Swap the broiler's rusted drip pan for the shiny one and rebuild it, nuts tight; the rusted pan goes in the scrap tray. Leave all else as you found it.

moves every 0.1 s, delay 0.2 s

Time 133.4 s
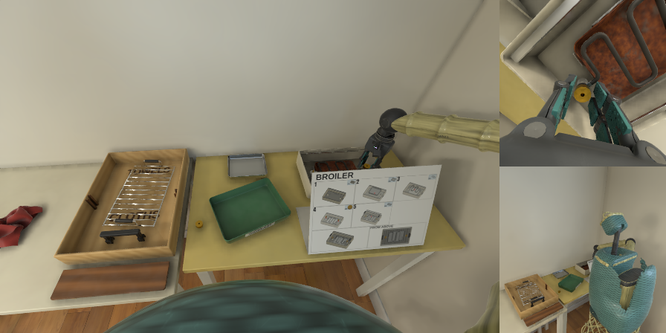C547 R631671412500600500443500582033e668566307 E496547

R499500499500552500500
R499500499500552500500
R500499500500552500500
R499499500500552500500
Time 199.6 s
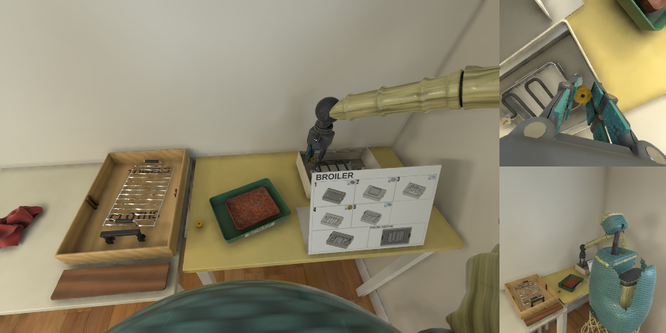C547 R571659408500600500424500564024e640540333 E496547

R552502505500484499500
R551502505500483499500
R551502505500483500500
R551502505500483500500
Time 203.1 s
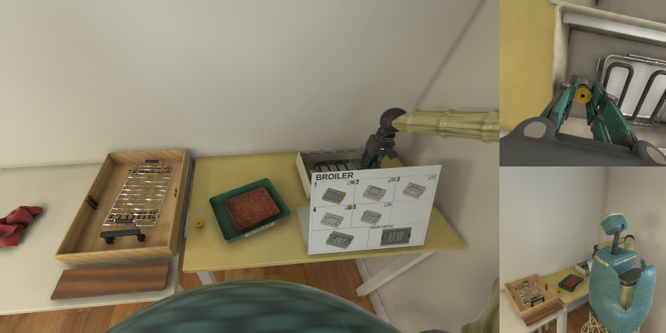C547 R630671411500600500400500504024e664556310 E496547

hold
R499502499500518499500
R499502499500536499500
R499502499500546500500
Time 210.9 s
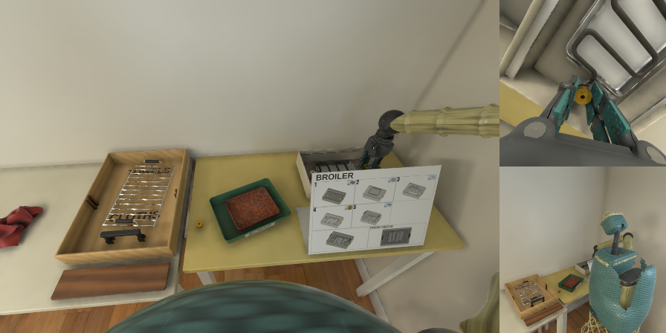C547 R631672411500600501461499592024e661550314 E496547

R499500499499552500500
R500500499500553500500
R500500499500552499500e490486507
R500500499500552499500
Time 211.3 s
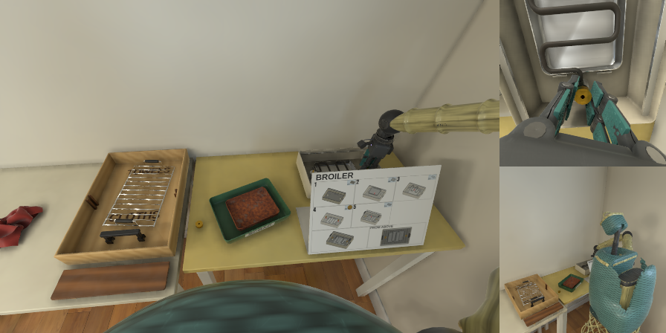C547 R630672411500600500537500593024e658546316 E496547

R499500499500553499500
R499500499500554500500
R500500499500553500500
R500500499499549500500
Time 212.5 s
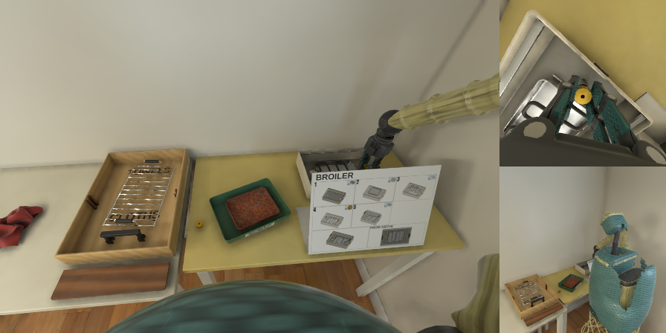C547 R631672411500600500540500408024e642530326 E496547

R499500499499555499500
R499500499499555499500
R499500499499554499500
R499500499500550499500e484494509
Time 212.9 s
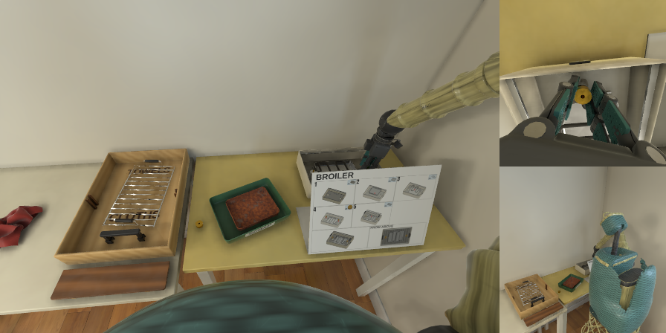C547 R631672411500600501460500408024e632524332 E496547

R499500499500542499500
R500500499500525500500
hold
hold
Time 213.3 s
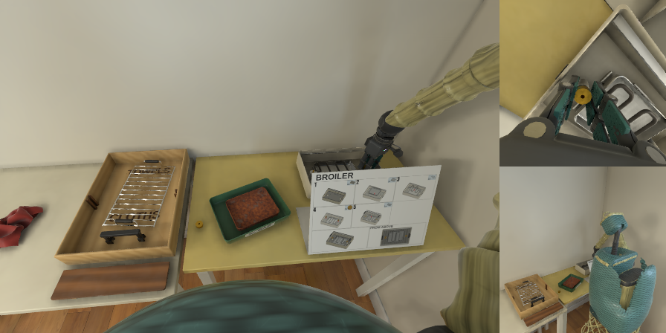C547 R630672411500600500411500454024e624521336 E496547

R499500499500482500510
R499500499500464500509e528511486
R499500499500454500500e536516481
R500500500500452500500
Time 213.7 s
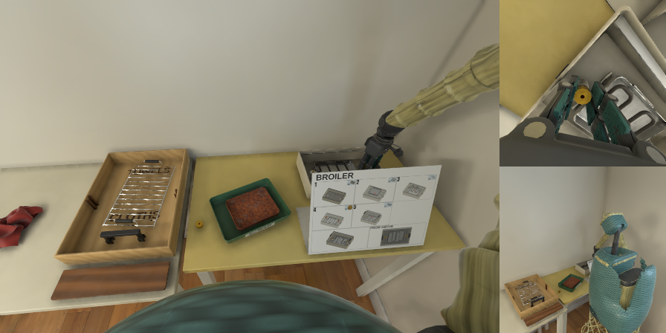C547 R631672411500600500419500441032e625521336 E496547

R500500501500450500500
R499500501500448500500
R499499500500447500500
R499500499500447500500
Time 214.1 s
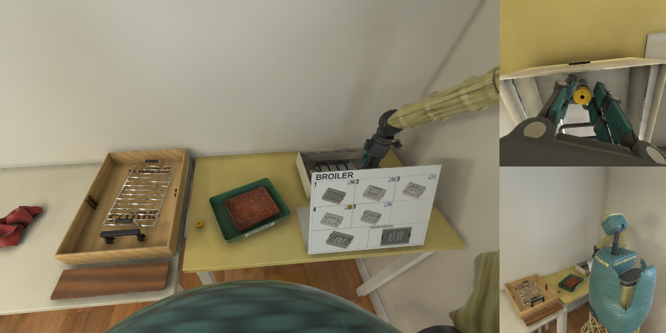C547 R630672411500600500469500405033e638527328 E496547

R500500499500447500500
R499500500500447500500
R499499500500447501500e515513490
R499500499500446501500
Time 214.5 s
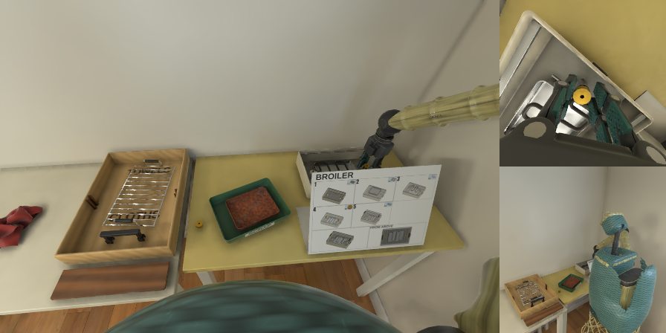C547 R631672411501600500555499417033e648535323 E496547

R500501499500446500500
R500500499500447500500
R499500499500447500500
R499501499500447501500
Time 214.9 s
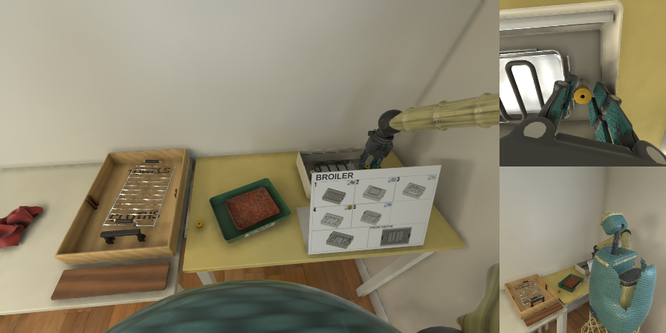C547 R631672411501600500598499482033e654541319 E496547

R499499500500447501500
R500500499500447500500
R500500500500446500500
R499500500500447500500
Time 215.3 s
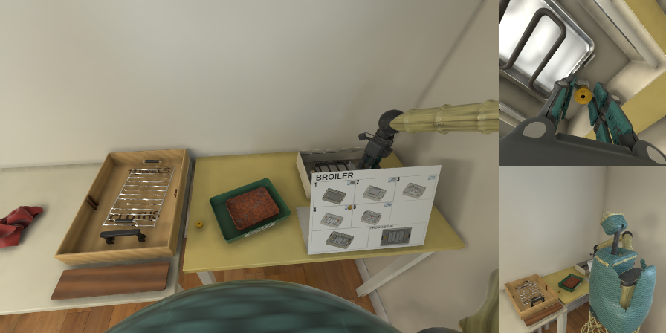C547 R631672411500600500582500558033e658547316 E496547

R499501499500448500500e504507497
R499500499500448500500
R499499500500449500500
R499499500500449500500
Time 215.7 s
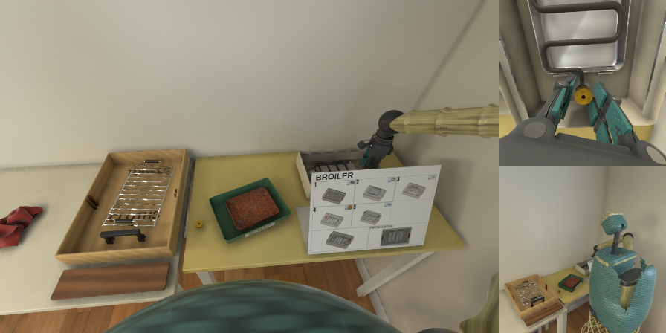C547 R630673411500600500516500599033e661550314 E496547

R500500500500449500500
R500499500500449500500
R499499500500451501500
R499500499500455500500
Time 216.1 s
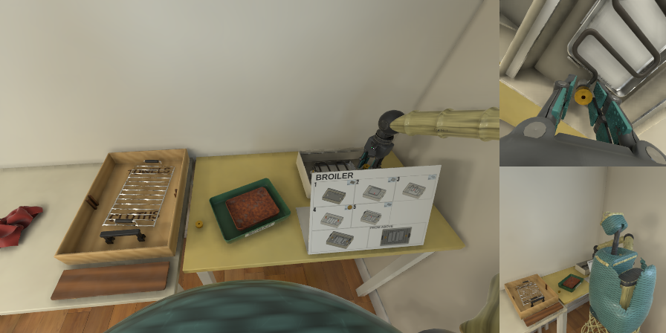C547 R631672411501600500443500582033e662553312 E496547

R499501499500476500487
R499501499500511500500
R500501499500537500500
R500501499499549499500
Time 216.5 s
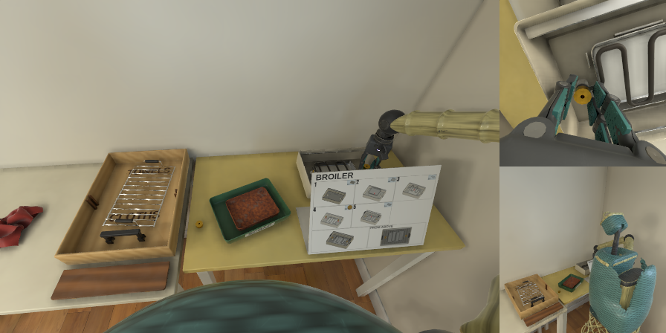C547 R631672411500600500413500549025e664556312 E496547

R500500499499552499500
R500500499500553499500
R500500499500553500500
R500500499500553500500
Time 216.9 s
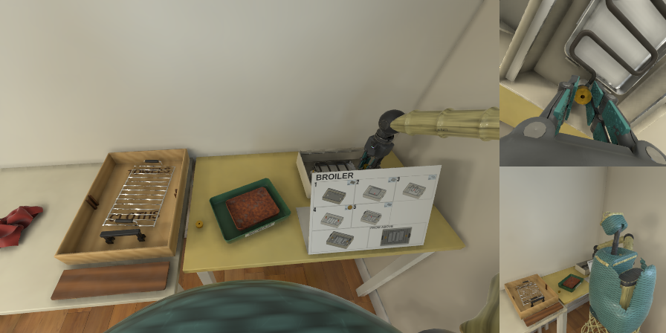C547 R631672411500600500465500594024e663553312 E496547

R500500499500553499500e493489506
R500500499500553499500
R500500499500553499500
R500501499500554499500
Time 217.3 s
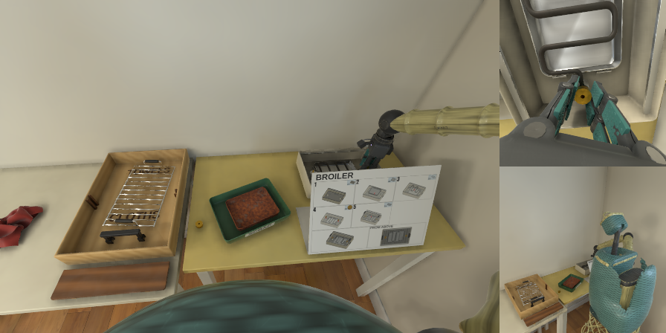C547 R630672411500600501541500591024e661550314 E496547

R500501499500554500500
R500501499500553500500
R500501499499553499500
R500501499499553499500e488486509
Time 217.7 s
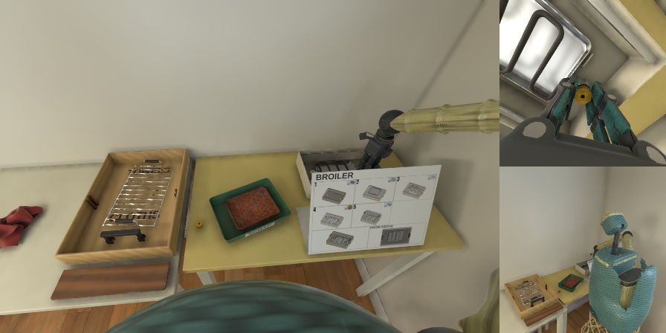C547 R631672411500600501594500535024e658546316 E496547

R500501499500553500500
R500501499500554499500
R500501499500555499500
R500501499500556499500e483483512
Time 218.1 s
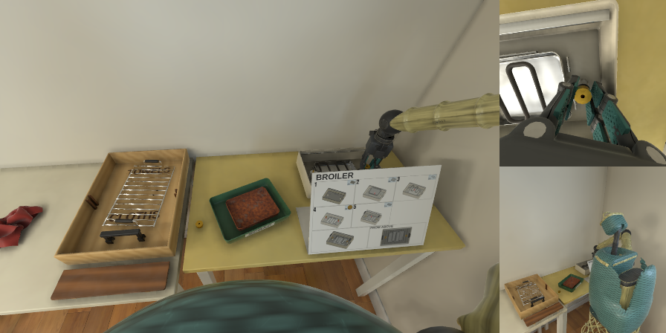C547 R631672411500600501591501459024e655541318 E496547

R500501499499556499500
R500501499499556499500
R500501499499555499500
R500501499500555500500e476482514
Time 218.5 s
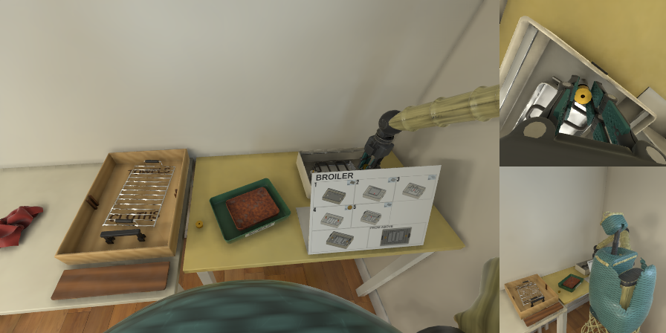C547 R631672411500600501532501405024e648535323 E496547

R500501499500555500500
R500501499499555499500
R500501499499555499500
R500501499499552499500
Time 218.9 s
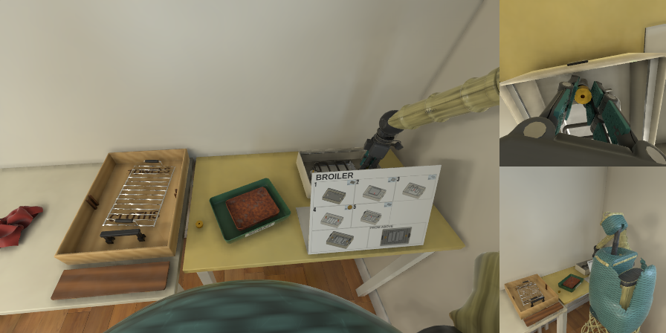C547 R631672411499600501453501412024e639528328 E496547

R500501499499546499500
R500501499499530499500
R500501499500513499500
hold
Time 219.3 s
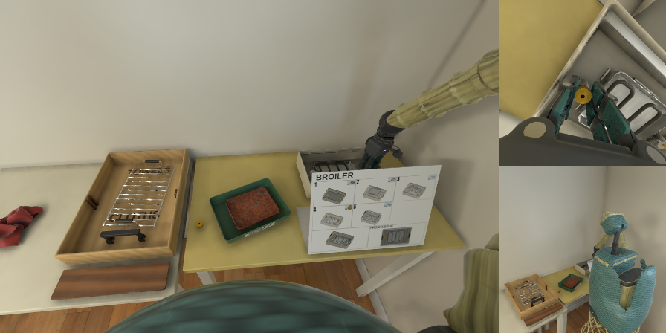C547 R631672411500600500407500464024e629523334 E496547

hold
R500500500500500500500
hold
hold
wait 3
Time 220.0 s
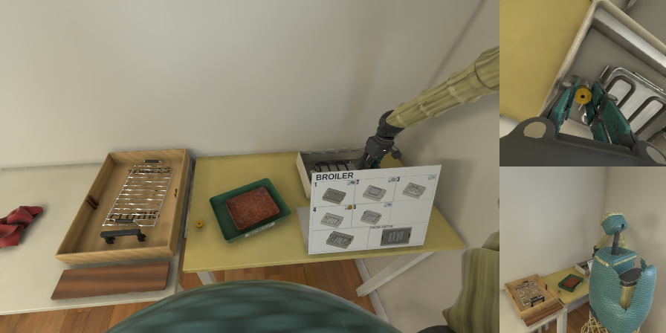C547 R631672411500600500405500470024e627522335 E496547

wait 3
R500500499500482499510
R500501499500462499509
R500501499500451500500
R500501499500447500500
R500501499500445500500
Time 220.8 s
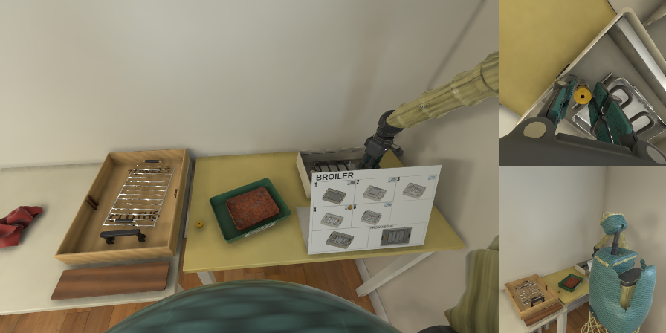C547 R631672411500600500422500438033e631523333 E496547

R499501499500444500500
R499500500500445500500e521516488
R499499500500445500500
R499499500500445500500
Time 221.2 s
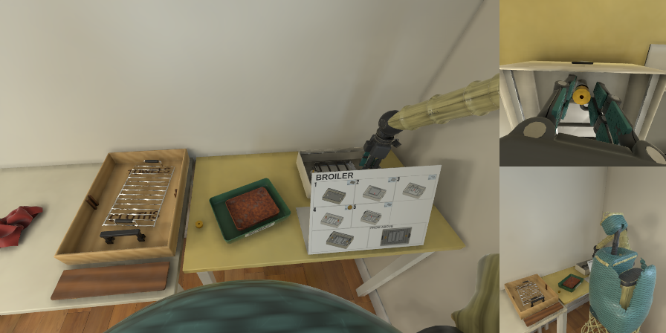C547 R631673411500600500492500400033e643530326 E496547

R500500500500445500500
R500500500500445501500e514515491
R499500500500445501500
R499501498500446500500
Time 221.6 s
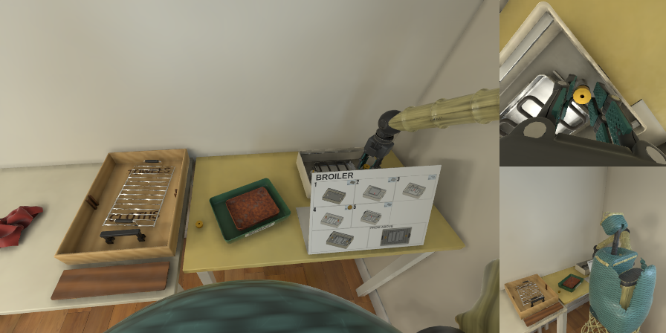C547 R631672411500600500568500427034e650537321 E496547

R499501498500446500500
R500501499500447500500
R500501500500448500500
R499500501500447500500
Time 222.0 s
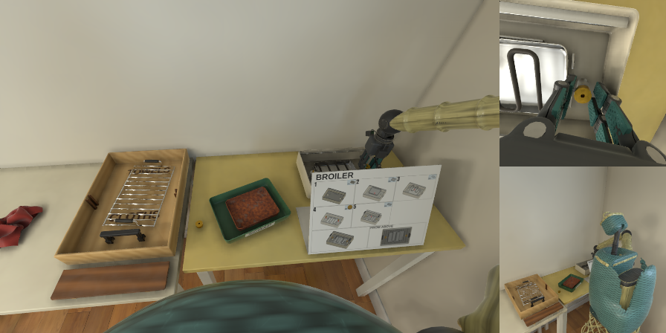C547 R631672411500600500600500499033e656543318 E496547

R499501498500447500500
R500501497500447500500
R501501499500447500500
R500502500500447500500
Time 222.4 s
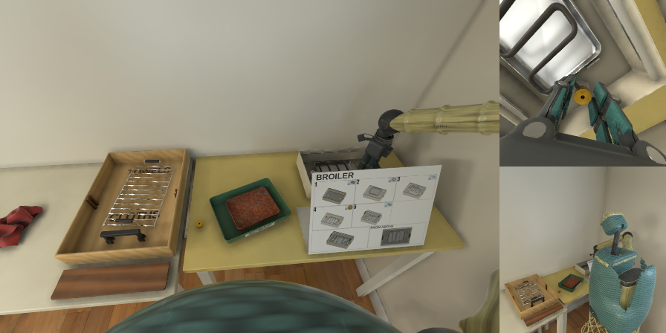C547 R631672411500600500571499570033e659548315 E496547

R499501500500448500500
R498499500500447500500
R499498499500447500500
R499499499500448500500
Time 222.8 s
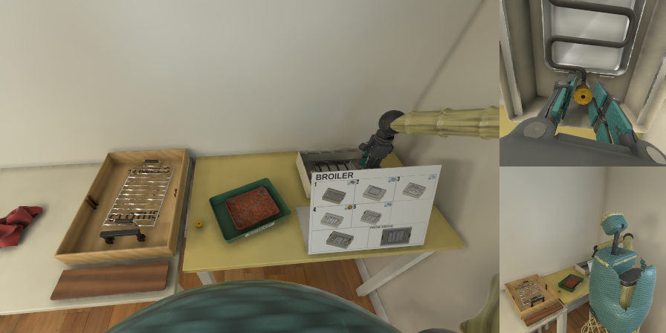C547 R631673411500600500510500599033e662552313 E496547

R499499501500448500500
R499500500500449500500
R500500499500452500500
R500501497499468500486
